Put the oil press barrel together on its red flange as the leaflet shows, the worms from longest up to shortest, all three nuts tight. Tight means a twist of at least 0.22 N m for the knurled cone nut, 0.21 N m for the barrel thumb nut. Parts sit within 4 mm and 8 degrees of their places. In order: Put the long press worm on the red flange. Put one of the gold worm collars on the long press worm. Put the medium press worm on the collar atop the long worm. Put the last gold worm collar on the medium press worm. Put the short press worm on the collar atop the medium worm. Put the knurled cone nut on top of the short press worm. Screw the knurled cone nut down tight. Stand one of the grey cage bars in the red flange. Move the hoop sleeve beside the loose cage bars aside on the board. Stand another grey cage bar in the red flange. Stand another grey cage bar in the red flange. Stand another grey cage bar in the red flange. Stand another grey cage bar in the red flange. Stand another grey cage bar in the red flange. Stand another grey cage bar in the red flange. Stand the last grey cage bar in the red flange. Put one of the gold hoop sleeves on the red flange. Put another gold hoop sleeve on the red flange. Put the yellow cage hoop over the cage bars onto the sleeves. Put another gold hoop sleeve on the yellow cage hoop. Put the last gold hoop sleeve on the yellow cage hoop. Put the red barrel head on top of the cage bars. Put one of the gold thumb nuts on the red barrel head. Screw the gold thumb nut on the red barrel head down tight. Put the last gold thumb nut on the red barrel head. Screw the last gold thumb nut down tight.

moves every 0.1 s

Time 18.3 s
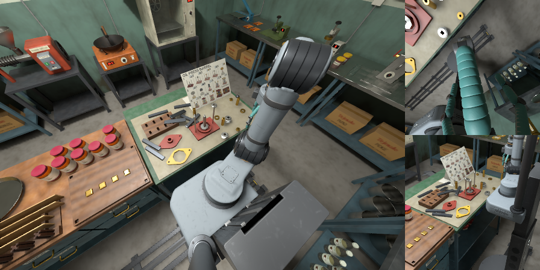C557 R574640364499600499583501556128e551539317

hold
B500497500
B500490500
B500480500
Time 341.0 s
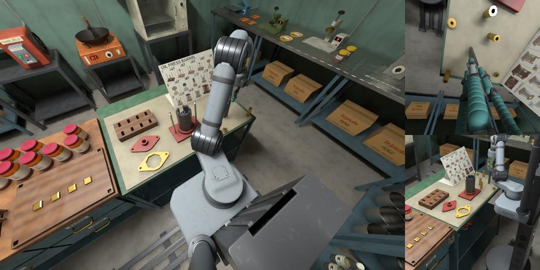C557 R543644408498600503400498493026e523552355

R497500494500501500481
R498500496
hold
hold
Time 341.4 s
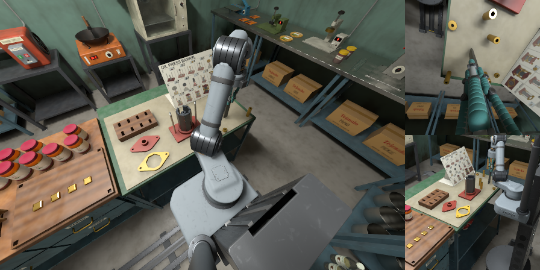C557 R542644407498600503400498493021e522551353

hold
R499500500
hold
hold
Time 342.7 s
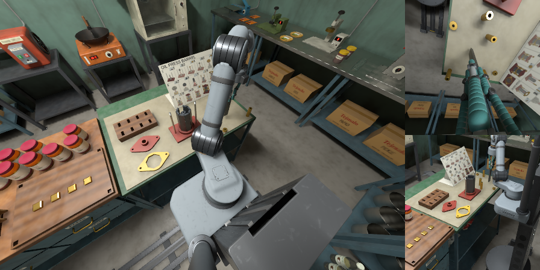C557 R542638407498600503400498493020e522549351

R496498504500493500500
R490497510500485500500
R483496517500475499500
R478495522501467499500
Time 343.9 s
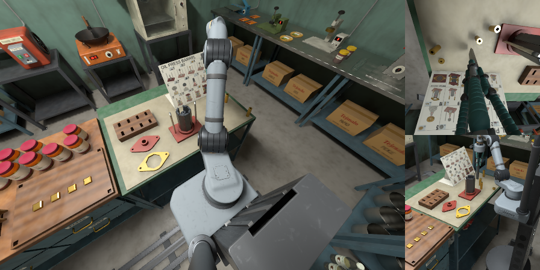C557 R514633425499600501494501400020e514556365

R469494490500459500500
R469494485500459500500
R468494481500459500500
R468494479499459500500
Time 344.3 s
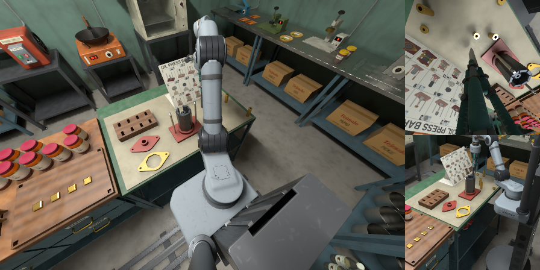C557 R500631419499600501553501415020e508552359

R468494478499459500500
R469494479499459500500
R469494479499459500500
R469495479499460500500
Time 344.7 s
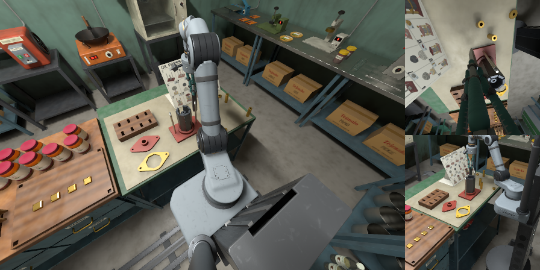C557 R487629409499600499593500463020e502549353

R472496481500463500500
R476497482500470500500
R480500484499482500500
R481502485499493500500
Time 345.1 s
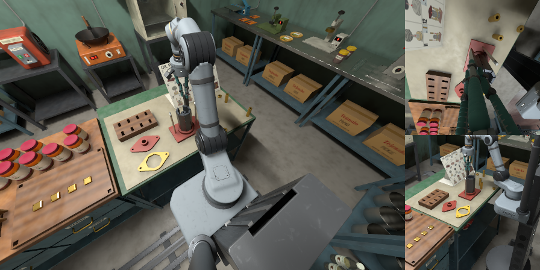C557 R477628402500600499600500504020e498546348

R482504484
R483504483
R485503485
R488502489
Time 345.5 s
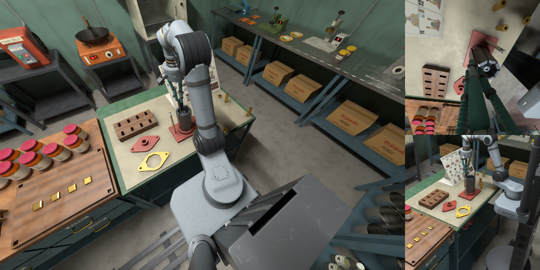C557 R469631395500600499600500507020e495545344

R494502494
R498500498
hold
hold
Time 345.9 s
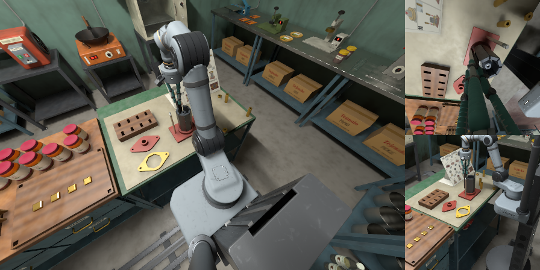C557 R467631393500600498600500507020e494545343

hold
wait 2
R501499498
R502500497e505499499
R502500496
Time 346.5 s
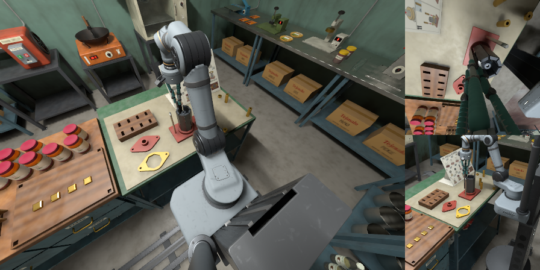C557 R467632393500600499600500507020e495545343

R503500495
R503500495
R503500495
R503501496499501500500
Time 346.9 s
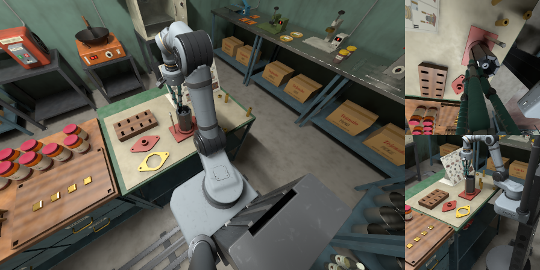C557 R468632391500600498600500506020e496544341

R502502496
R502502497
R501503498
R501503498
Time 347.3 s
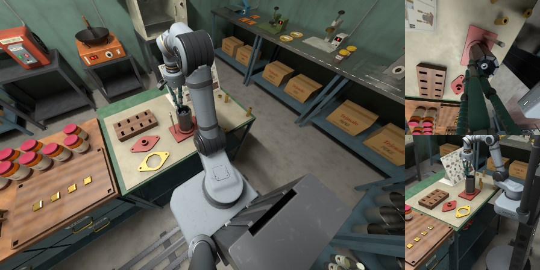C557 R469634390500600498600501506020e496544341

R501504499
R500504500
R500504500
R500504500
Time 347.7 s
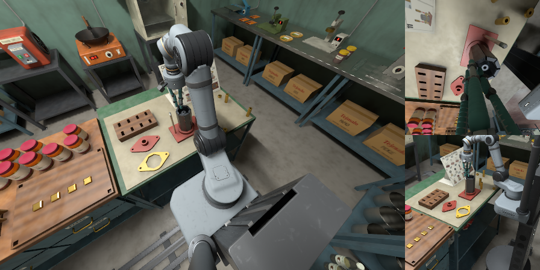C557 R469637390500600498600501506020e496544341

R500504499
R500503499
R500503499
R500503500
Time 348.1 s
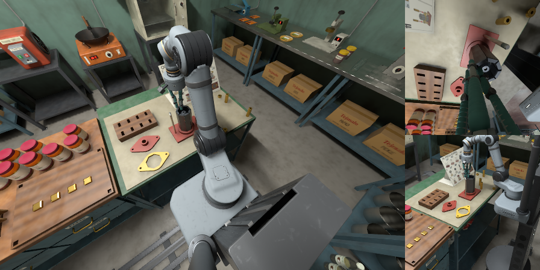C557 R469639389500600498600500506020e496544342

R500503500
R500503499
R500503499
R500499500
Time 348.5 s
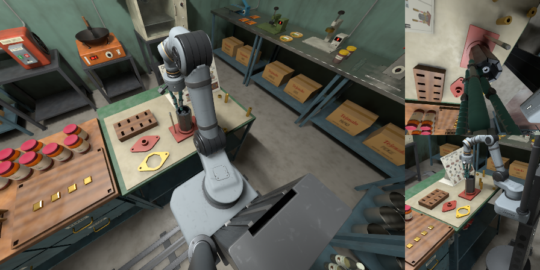C557 R469639390500600498600500506020e495544342

hold
hold
hold
hold
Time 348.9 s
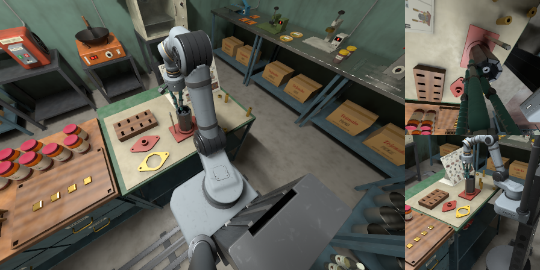C557 R469639390500600498600500506020e496544342

hold
R500500500500500500514
R501500499500500500507
hold
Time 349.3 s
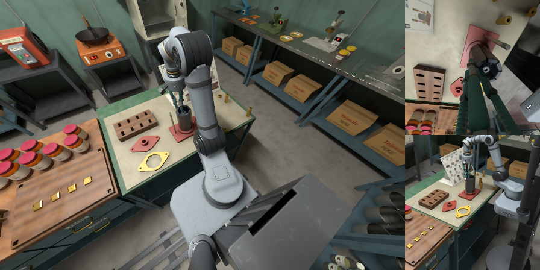C557 R469639389500600498600500506027e496544342

R500500500
hold
R500499500
R500497500
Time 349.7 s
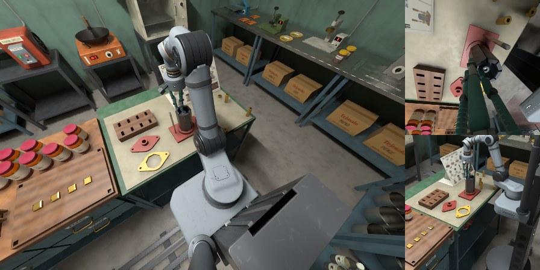C557 R469639389500600498600500506027e496544342

R500491500
R501485501
R504480509
R509480519500499500504
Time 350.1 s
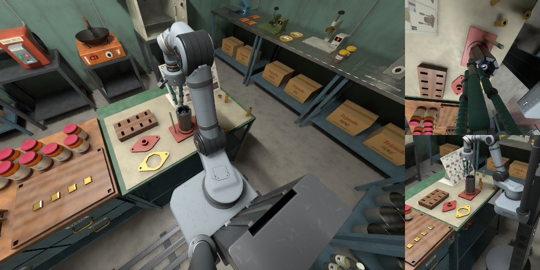C557 R470632392499600498600501506027e497544342

R516494535500498500500
R523509546501497500506
R534519544501496500500
R543522531501496500503
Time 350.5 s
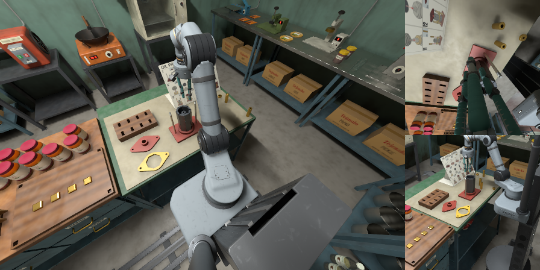C557 R482636409500600498599501511036e500550353

R551521509501496500500
R553520489501496500503
R552519478502496500500
R549520474501497500500
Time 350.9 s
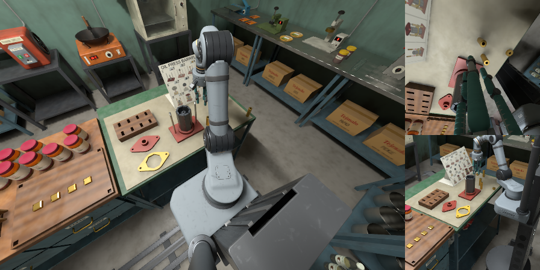C557 R504645405499600500599501517041e512547352

R541523477500498500500
R531526483500498500500
R517524490
R507518496
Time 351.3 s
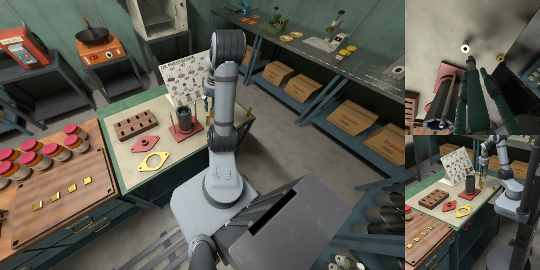C557 R515655398499600500598501519041e519546350

R501509499
R500503500
hold
hold
hold
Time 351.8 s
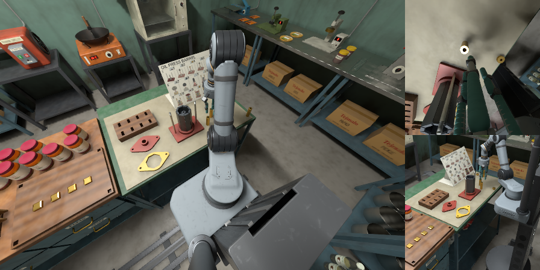C557 R515657398499600500598501519041e519546351

R495504494500500499500
R490508488
R488512486
R490516487
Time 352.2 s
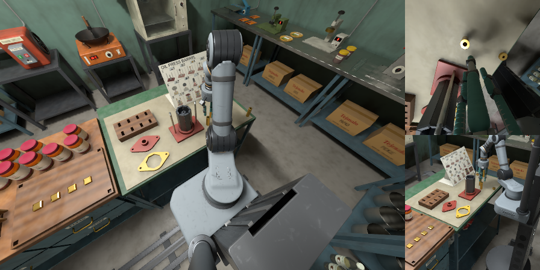C557 R512660394500600500598500519041e517546351

R494518492
R498516497
R500512500
R500508501
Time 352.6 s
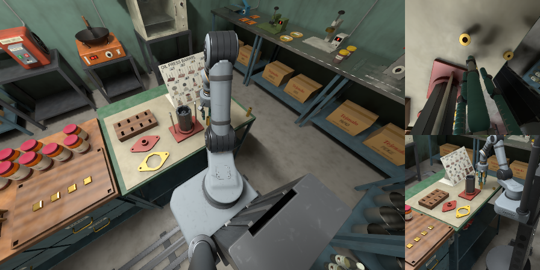C557 R511667392500600500598500519041e515548354

R500504500
hold
hold
R500500500500500500474
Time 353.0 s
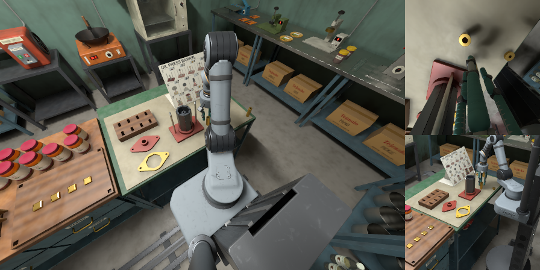C557 R510668392500600500598500519041e515548354

hold
hold
hold
hold
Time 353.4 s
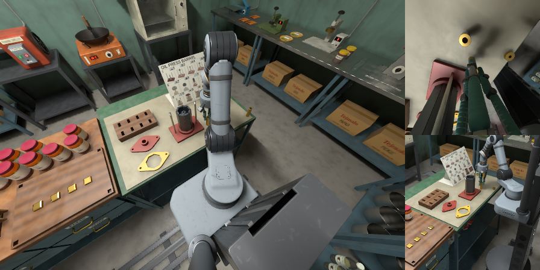C557 R510668392500600500598500519023e515548355

hold
hold
hold
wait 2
R500491500
